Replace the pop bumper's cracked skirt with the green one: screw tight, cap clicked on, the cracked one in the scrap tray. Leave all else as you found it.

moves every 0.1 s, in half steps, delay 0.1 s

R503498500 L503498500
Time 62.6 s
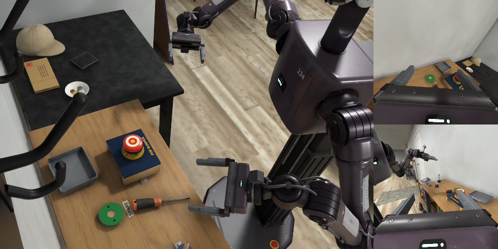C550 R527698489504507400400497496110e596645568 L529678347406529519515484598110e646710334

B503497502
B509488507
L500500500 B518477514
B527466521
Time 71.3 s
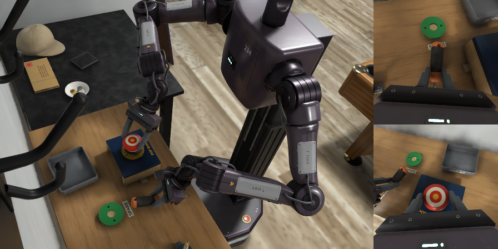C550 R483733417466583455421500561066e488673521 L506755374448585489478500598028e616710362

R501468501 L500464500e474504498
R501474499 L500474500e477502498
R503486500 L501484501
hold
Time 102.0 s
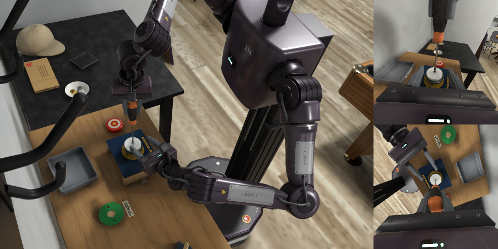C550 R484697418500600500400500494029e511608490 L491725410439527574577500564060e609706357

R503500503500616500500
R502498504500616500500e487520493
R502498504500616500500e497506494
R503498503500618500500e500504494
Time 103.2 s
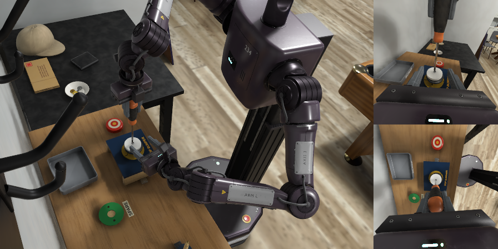C550 R484697418500600500585500552029e506613491 L491725410439527574577500564060e610706357

R503498503499616499500e498504496
R503498503500618500500e498506493
R500498503500618500500e500504494
R500498503499618499500e496508496
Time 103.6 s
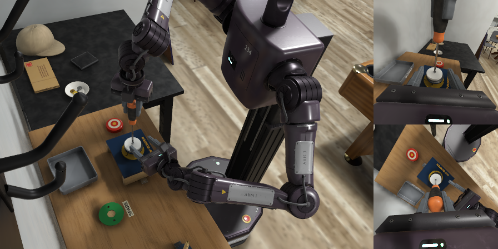C550 R484697418500600500594500467029e506614491 L491725410439527574577500564060e610706357

R503498503499618499500
R502500504500608500500
R502508504500568500500
R502514504500516500500
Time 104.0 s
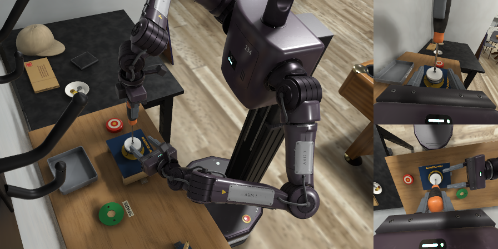C550 R484697418499600500541500409029e503617491 L491725410439527574577500564060e610706357

R503508503500454500500
R503504503500406500500
R503504503500384500500
R502504504500378500500e521474495
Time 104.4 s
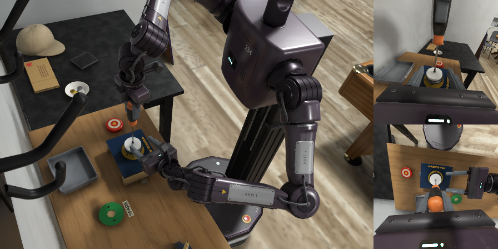C550 R484699418500600499574500433029e503617491 L491725410439527574577500564060e610706357

R502504504500378500500
R503504503500380503500
R503504503500380503500e527476489
R503504503500378500500
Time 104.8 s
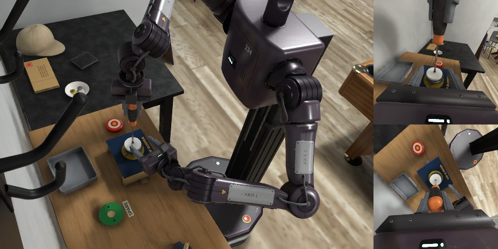C550 R484699418500600499599500516029e508611490 L491725410439527574577500564060e609706357

R503504503500378500500
R503504503499378501500
R502504504499378501500e531478488
R503504503499378501500
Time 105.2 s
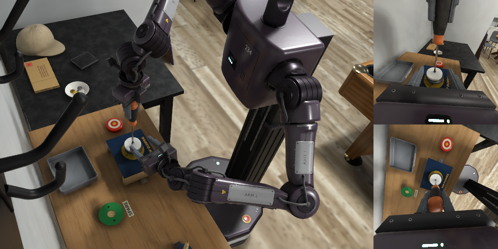C550 R484699418501600500549500587029e514606489 L491725410439527574577500564060e609706357

R503504503499380501500e515492490
R501504501501378501500e501504493
R500504503500378500500e493508496
R502504504499378499500e492506500
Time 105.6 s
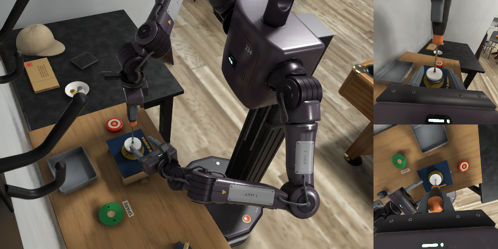C550 R484698418500600501462499592029e518603487 L491725410439527574577500564060e609706357

R502504504497378500500e494504500
R502504504499380501500e496504499
R502504504499380501500e497504497
R500504503500380500500e497504497
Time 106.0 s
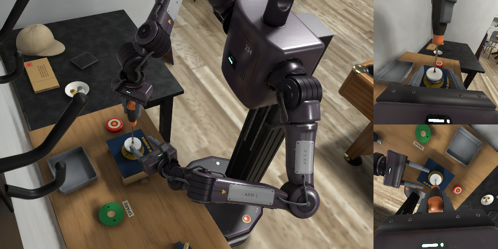C550 R484698418500600501404500528029e518603487 L491725410439527574577500564060e609706357

R500504503500378500500e498504496
R502504504500378500500e497504497
R502504504499378501500e499502499
R502504504500380500500e500502497
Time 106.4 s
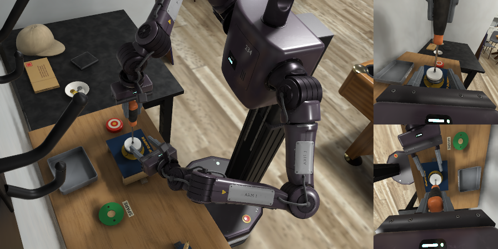C550 R484698418499600500418500442029e518603488 L491725410439527574577500564060e609706357

R502504504500380500500e500502497
R503504503500378500500
R503504503500378500500
R503504503500386500500
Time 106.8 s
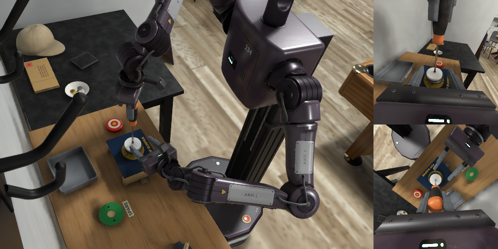C550 R484698418500600500494500400029e519602488 L491725410439527574577500564060e609706357

R503504503500428500500
hold
R502504504500494500500
R502504504
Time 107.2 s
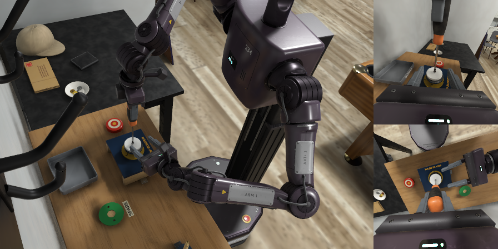C550 R484698418500600500535500406029e523600486 L491725410439527574577500564060e609706357

R502502504
R502496504500506500500
R502488504499520501500
R502488504499558501500
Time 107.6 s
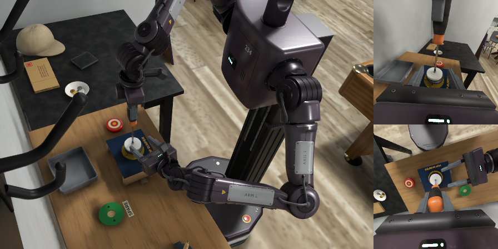C550 R484698418500600500532500405029e523600486 L491725410439527574577500564060e609706357

R502492504500596500500
R502498504499614499500
R502500504499618499500
R503498503500616500500
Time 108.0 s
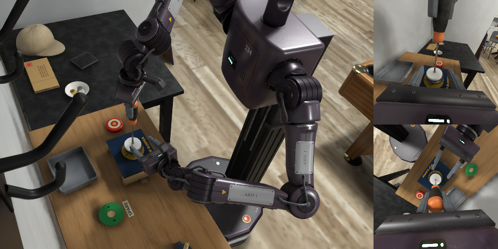C550 R484697418499600500461499408029e519601488 L491725410439527574577500564060e609706357

R503498503500616500500
R503498503500616500500
R502498504500616500500
R502500504500616500500
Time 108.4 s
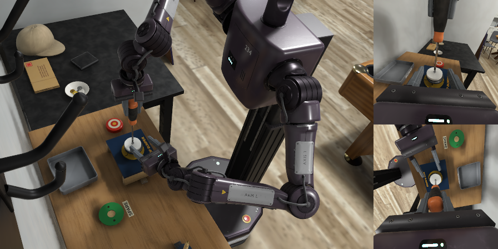C550 R484697418500600500404500471029e513606489 L491725410439527574577500564060e610706357

R502500504499618499500
R502498504499618499500
R502498504500616500500e487520493
R503498503500616500500e500506492
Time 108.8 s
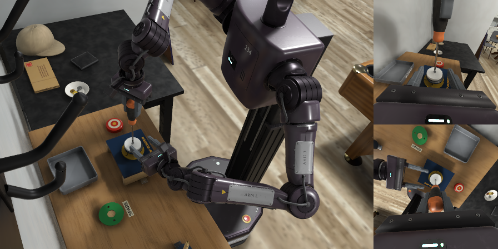C550 R484697418501600500418500557029e507612490 L491725410439527574577500564060e610706357

R504498501500616500500e501504493
R503498503500618500500e500504494
R500498503500618500500e498504496
R500498503500618500500e500502497
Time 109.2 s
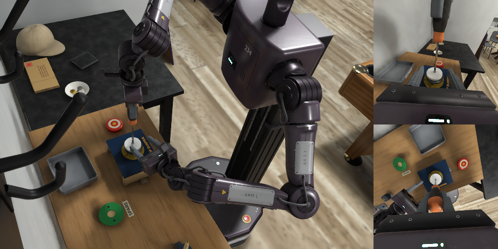C550 R484697418500600500491500600029e506613490 L491725410439527574577500564060e610706357

R502500504500618500500e501500496
R502500504500616500500e500504497
R503498503499616499500e497506497
R503498503499618499500e498504496
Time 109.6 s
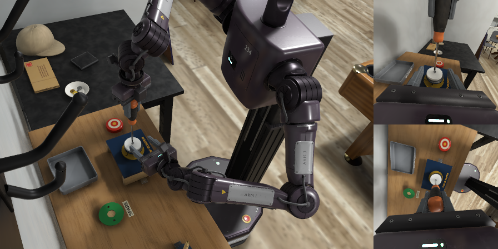C550 R484697418500600500572500570029e506613491 L491725410439527574577500564060e610706357

R502498504500618500500e501500496
R502498504500618500500e500504494
R503498503500616500500e500504494
R503498503499616499500e503500494
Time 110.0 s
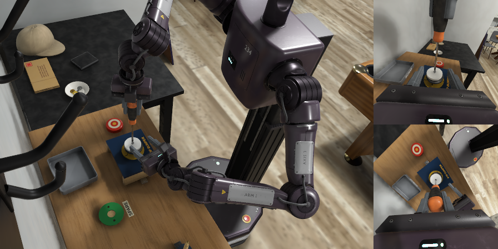C550 R484697418500600499599500488029e506613491 L491725410439527574577500564060e610706357

R502498504499618499500
R502498504500618500500
R500500503500610500500
R500508503500568500500
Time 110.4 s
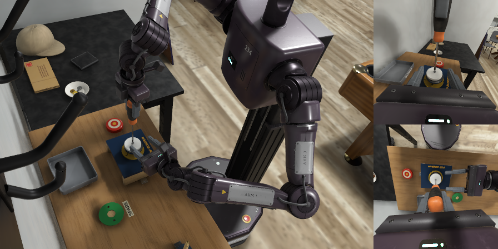C550 R484697418499600500554500416029e504616491 L491725410439527574577500564060e610706357

R502514504500516500500
R503508506500454500500
R502504504499406501500e513482495
R503504503500384500500
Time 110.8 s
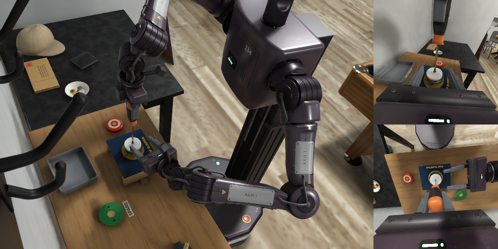C550 R484698418500600499558500418029e502618491 L491725410439527574577500564060e610706357

R501504501501378501500
R501504501501378501500e524476489
R502504504500380500500
R502504504499380501500
